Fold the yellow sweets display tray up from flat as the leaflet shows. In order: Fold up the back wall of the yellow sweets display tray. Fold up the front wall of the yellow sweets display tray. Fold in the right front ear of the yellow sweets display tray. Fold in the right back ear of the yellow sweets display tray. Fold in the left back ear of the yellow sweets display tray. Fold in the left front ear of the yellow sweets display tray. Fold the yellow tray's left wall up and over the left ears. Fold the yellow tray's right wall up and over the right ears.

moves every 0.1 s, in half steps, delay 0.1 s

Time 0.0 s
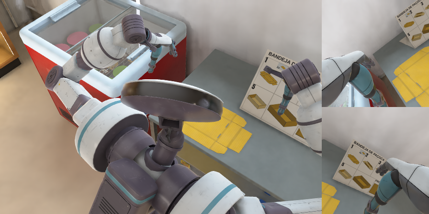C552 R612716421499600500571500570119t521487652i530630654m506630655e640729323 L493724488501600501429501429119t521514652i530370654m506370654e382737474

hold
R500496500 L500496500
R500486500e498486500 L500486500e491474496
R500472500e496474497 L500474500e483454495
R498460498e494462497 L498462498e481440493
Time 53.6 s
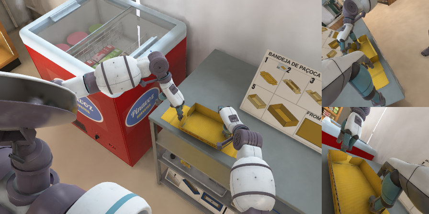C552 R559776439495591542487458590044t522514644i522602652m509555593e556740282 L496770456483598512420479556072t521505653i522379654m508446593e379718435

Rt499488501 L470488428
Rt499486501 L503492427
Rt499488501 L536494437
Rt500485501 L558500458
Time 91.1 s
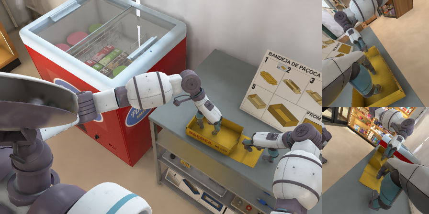C552 R590781401493600505418491556025t524526633i525590635m508554593e565729292 L542777434501600499417501556022t522471653i522412654m509446589e414724425

R503520505 Lt500502501
R497516508
R486508512
R479506515
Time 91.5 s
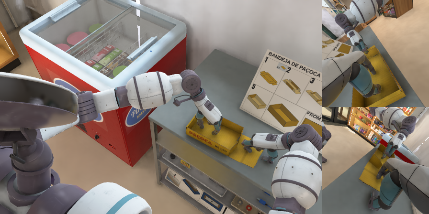C552 R589783402493600505418492556025t524526633i525590635m508554593e564729293 L542777434501600500417501556022t522471653i522411654m509446590e414723425

R481506515
R486500512
R488490510
R488478510
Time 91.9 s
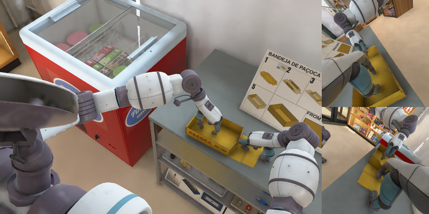C552 R587782403494600505418492556027t524524634i525590635m508554593e564730293 L542777434500600500417500556023t522473653i523413654m509446590e414723425

R488468512
R486472512t500503499 Lm500499501
hold
R493500505500500502500
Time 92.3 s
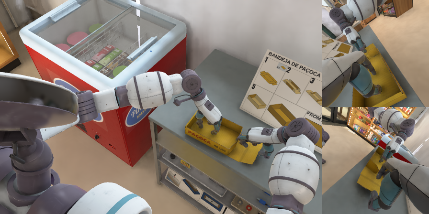C552 R585777404494600505418492556027t524524634i525590635m508554593e564729293 L541777434500600500417500556024t522474654i523414654m509446591e414723425

Rt499504498
R497504504
R497500506502500502500
R490486508504500509500
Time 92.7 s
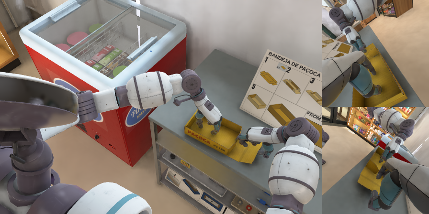C552 R585777405493600505418491556026t524526633i525590635m508554593e564729293 L541777434500600500417500556024t522475654i523415654m509445591e414723426

R481468513509500516500
R470454521513498521500t500503499
R462450528515498521500
R455452535513500519500
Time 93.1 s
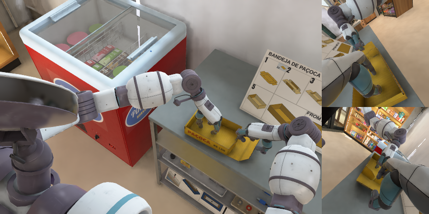C552 R580768408481597513419477555024t524527632i525590635m508554593e563731294 L541777434500600500417500556024t522475654i523414654m509445591e414723426

R451458534509500516500
R454468532506500511500t500501500
R465482526505500507500
R495498507502500502500t500500501
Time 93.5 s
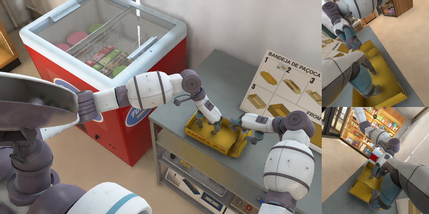C552 R571761415474595518422469553024t524528632i525590635m508554593e561733297 L541777434500600500417500556024t522474654i523414654m509445591e414723426

R523508488498500500500
R543518473496500497500t500499501
R548524470496500497500
R548530470497500495500t500499500
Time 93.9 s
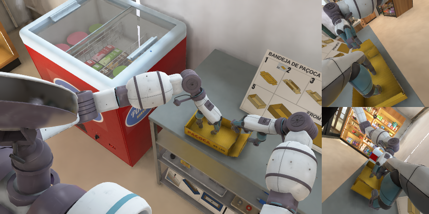C552 R578764409476596516421471554024t524527633i525590635m508554593e562732295 L541777434500600500417500556024t522474654i523414654m509445591e414723426

R545532474495500493500t500499500
R541526475e512486488
R541514477e514484488
R545494474
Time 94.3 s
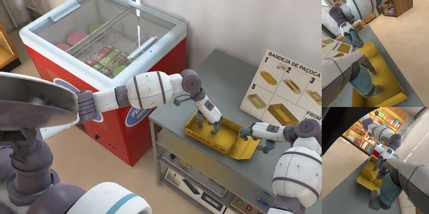C552 R585768404478597515420474554025t524526633i525590635m508554593e564729293 L541777434500600500417500556024t522474654i523414654m509445591e414723425

R550480468
R557474466
R555482465
R536494478
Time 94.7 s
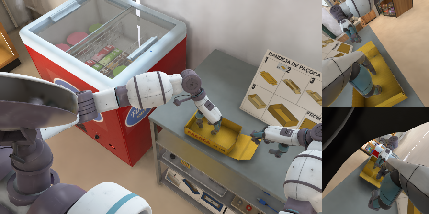C552 R595764398478597515420474554025t524526633i525590635m508554593e568725290 L541777434500600500417500556024t522474653i523414654m509445591e414723426

hold
hold
hold
hold
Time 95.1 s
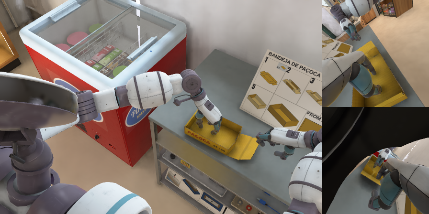C552 R597763396479597515420474554025t524526633i525590635m508554593e568724290 L541777434500600500417500556024t522474653i523414654m509445591e414723426

Re507488493
Re519472485
R504500501e528460479
Re531458477
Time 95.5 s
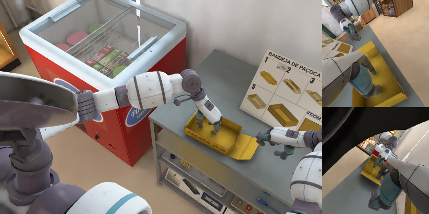C552 R597763396479597514420474554025t524526633i525590635m508554593e572720288 L541777434500600500417500556024t522474653i523414654m509445591e414723425

Re528458479
Re526456482
R502502500e525454484
Re523456486
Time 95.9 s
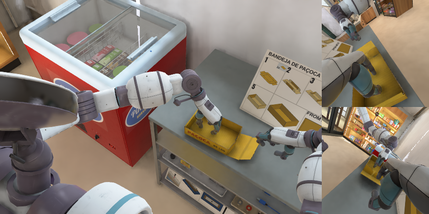C552 R597763396479597514420474554025t524526633i525590635m508554593e577711284 L541777434500600500417500556024t522474653i523414654m509445591e414723425

Re522458490
Re516466493
hold
hold
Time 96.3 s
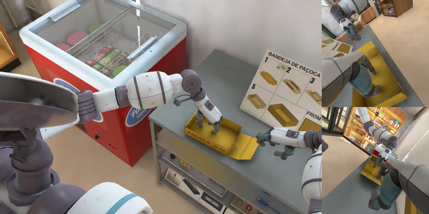C552 R597763396479597515420474554025t524526633i525590635m508554593e580704283 L541777434500600500417500556024t522474654i523414654m509445591e414723425

hold
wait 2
Rt501498504i499504506
Rt501489514i497515516
Rt500474519i496529518
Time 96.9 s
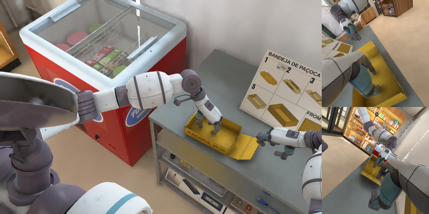C552 R597763396479597515420474554028t524525635i524592639m508554593e580704283 L541777434500600500417500556024t522474653i523414654m509445591e414723425

Rt498466514i498533510
Rt498471505i500520503
Rt498484500i501508500
Ri500503499
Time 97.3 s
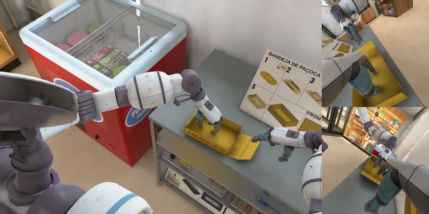C552 R597763396479597515420474554080t523490652i522627653m508554593e580704283 L541777434500600500417500556024t522474653i523414654m509445591e414723425

Rt499498500
Rt499505501i500499500
R504504501t500509501i500499500
R504504499502500502500t500512501i500497500
